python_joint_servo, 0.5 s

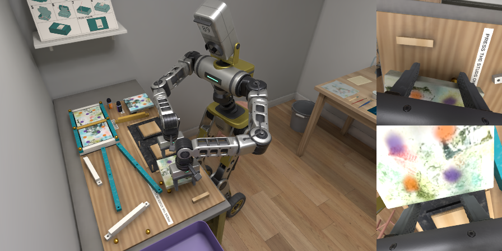R joints 81 -12 -80 55 -104 96 -4, 468 108 107, -1 -1 -100, 94 -34 -1, 66. L joints 79 43 -76 78 -100 94 103, 529 274 107, 1 1 -100, 94 -34 0, 66. Torso joints 404. Base. Camera 924 767 944, -50 -59 -63, -76 65 -1
right.servo_j([1.413, -0.202, -1.388, 0.968, -1.812, 1.671, -0.077])
right.gripper.move(0.066)
left.servo_j([1.378, 0.756, -1.331, 1.359, -1.746, 1.647, 1.802])
left.gripper.move(0.066)
torso.move(0.404)
base.move(0.000, 0.000, 0.000)

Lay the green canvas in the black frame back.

right.servo_j([1.415, -0.208, -1.385, 0.960, -1.814, 1.660, -0.073])
left.servo_j([1.376, 0.752, -1.329, 1.366, -1.736, 1.647, 1.803])
base.move(0.000, 0.000, -0.018)
